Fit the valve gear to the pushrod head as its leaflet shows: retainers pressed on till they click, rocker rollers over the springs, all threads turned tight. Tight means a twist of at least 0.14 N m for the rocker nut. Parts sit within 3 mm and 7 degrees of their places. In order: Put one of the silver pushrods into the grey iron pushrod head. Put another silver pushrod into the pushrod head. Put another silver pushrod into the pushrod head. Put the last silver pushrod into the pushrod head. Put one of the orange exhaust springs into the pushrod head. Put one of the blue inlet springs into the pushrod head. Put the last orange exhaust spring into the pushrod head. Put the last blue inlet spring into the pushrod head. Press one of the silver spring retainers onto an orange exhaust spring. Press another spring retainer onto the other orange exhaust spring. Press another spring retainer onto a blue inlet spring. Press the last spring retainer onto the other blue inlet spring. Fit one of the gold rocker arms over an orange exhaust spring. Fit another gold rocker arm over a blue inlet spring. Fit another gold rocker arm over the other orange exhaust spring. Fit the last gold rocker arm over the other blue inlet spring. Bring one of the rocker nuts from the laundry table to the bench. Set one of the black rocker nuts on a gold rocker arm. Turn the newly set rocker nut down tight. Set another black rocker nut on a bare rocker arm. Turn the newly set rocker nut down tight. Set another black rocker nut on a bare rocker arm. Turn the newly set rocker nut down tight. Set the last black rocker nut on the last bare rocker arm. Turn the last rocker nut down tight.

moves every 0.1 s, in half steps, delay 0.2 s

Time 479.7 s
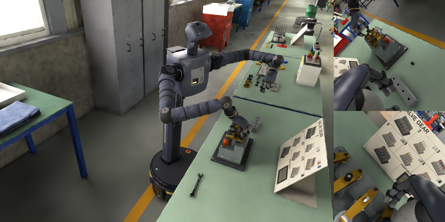C532 R603697516500600500599500483030t516521625i524567626m506566625r490540566l479539560e503672521 L673682627500600500562500578023t515473624i524434625m506434625r491460566l479461559e660647715

R506500481t496509498
R497500477t494506499
R490502481t495501500
R485500488t497498501
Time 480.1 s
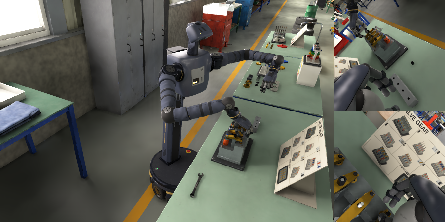C532 R606697514500600500599500483018t517533623i524567626m506566625r490540566l479539560e506672521 L673682627500600500562500579023t515473624i524434625m506434625r491460566l479461559e660647715

R482500496t499496501
R483500504t500495501
R487500510t501494501
R490500513t502493502
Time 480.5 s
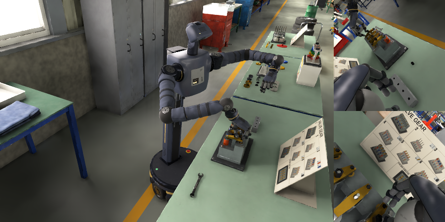C532 R603697512500600500599500483018t512533623i524567626m506566625r490540566l479539560e503672521 L673682627500600500562500578023t515473624i524434625m506434625r491460566l479461559e660647715

R494500517t504492502
R500500520t506494501
R508500519t507497501
R514500514t506501500
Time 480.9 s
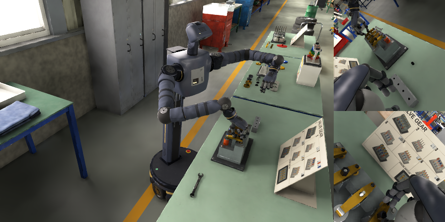C532 R601697514500600500599500483026t511525625i524567626m506566625r490540566l479539560e501672521 L673682627500600500562500578023t515473624i524434625m506434625r491460566l479461559e660647715

R518500504t503503500
R517500496
R513500492t499505499
R508500487t497505499
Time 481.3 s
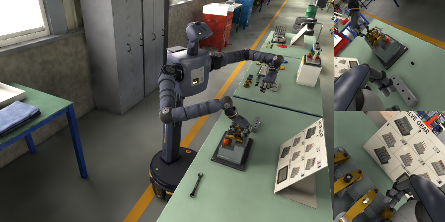C532 R604697516500600500599500483028t519523625i524567626m506566625r490540566l479539560e503672521 L673682627500600500562500578023t515473624i524434625m506434625r491460566l479461559e660647715

R504500482t495506499
R498500480t494504499
R492500479t491503499
R484502484t490499500
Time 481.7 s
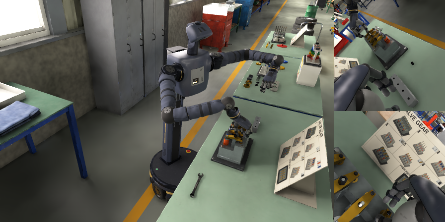C532 R606697514500600500599500483022t522529624i524567626m506566625r490540566l479539560e506672521 L673682628500600500562500578023t515473624i524434625m506434625r491460566l479461559e660647715

R479502489t492495501
R480502500t495492501
R483502508t498492501
R490500513t500495501
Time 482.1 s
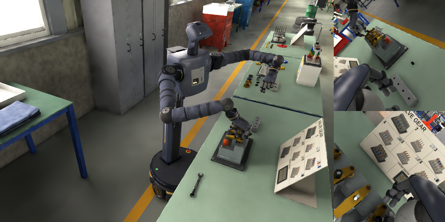C532 R603697512500600500599500483021t511530624i524567626m506566625r490540566l479539560e503672521 L673682627500600500562500578023t515473624i524434625m506434625r491460566l479461559e660647715

R496500516t503496501
R502500516t504498501
R507500513t504501500
R513498512t505503500
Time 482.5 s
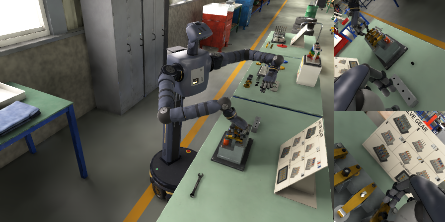C532 R601697514500600500599500483027t510524625i524567626m506566625r490540566l479539560e501672521 L673682627500600500562500578023t515473624i524434625m506434625r491460566l479461559e660647715

R517498506t504505500
R516500498t503506499
R515500492t501508499
R512500485t500510498
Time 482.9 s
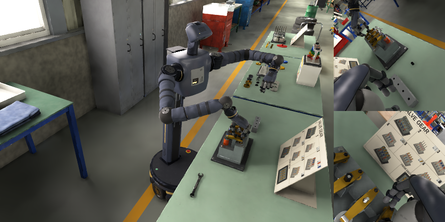C532 R604697516500600500599500483031t516520625i524567626m506566625r490540566l479539560e503673522 L673682627500600500562500578023t515473624i524434625m506434625r491460566l479461559e660647715

R506500481t497509498
R498502480t495507498
R490502481t493502499
R484502486t494498501
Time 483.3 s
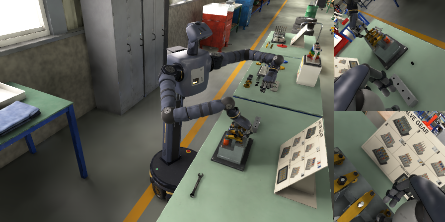C532 R606697514500600500599500483020t520531623i524567626m506566625r490540566l479539560e506672522 L673682628500600500562500579023t515473624i524434625m506434625r491460566l479461559e660647715

R483500494t496496501
R482500502t497493502e482494498
R485500508t500493502
R490502513t502492502
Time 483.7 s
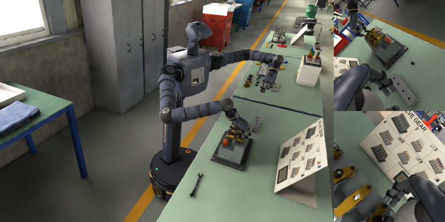C532 R603697512500600500599500483018t512533623i524567626m506566625r490540566l479539560e504672521 L673682627500600500562500578023t515473624i524434625m506434625r491460566l479461559e660647715

R492502517t504493502
R486498514t505497501
R481498508
R486498502t502502500
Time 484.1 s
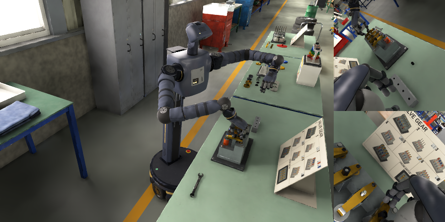C532 R601697514500600500599500483027t512525625i524567626m506566625r490540566l479539560e501672521 L673682627500600500562500578023t515473624i524434625m506434625r491460566l479461559e660647715

R494500499
Rt500502499
hold
R502498500t500501499
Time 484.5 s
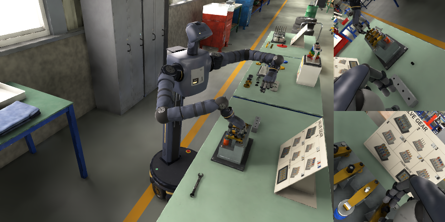C532 R598697515500600500599500483025t515526625i524567626m506566625r490540566l479539560e498672521 L673682627500600500562500578023t515473624i524434625m506434625r491460566l479461559e660647715

R510498499
R520500498
R520502502
R513502508
